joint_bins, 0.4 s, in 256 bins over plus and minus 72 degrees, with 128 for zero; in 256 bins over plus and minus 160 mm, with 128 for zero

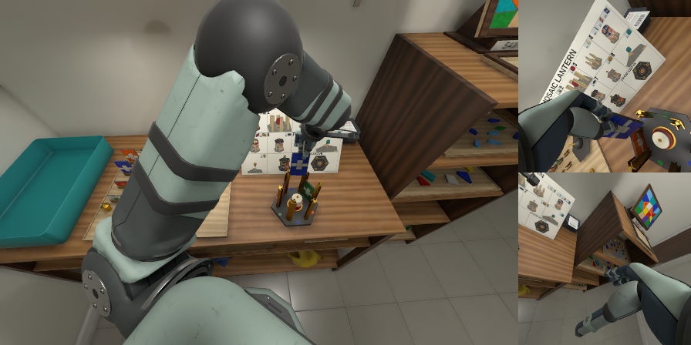R joints 169 53 58 123 79 -21 -25, 404 -253 422, 1 0 -100, 100 0 1, 81, tips 13 -10 103, 18 89 104, 3 90 105, -11 90 102. L joints 144 -12 13 97 25 -31 37, 534 148 234, -22 -5 -97, -78 -59 21, 0, tips 13 -32 105, 21 -44 106, 6 -46 105, -8 -36 47. Torso joints 738. Base. Head 33 53. Camera 116 39 683, 51 33 -80, 55 -84 0

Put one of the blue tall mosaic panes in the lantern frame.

128 128 128 128 128 128 128 255 128 128 128 128 128 128 128 128 128 128 128 128 120 128 124 116 131 119 131 0 128 128 128 128 128 128 128 128 128 128 128 128 128 128 128 128 128 128
